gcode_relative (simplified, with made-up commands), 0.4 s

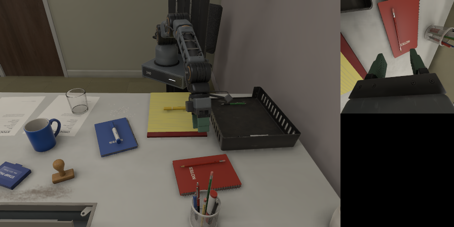R 560 498 138, 33 31 -89, 64 61 45, 57. Camera 1138 759 629, -68 -46 -57, -56 83 0

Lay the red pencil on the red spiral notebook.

G91 G1 X-5.4 Y-5.0 Z11.2 A-1.1 B1.1 C0.0 S94.0
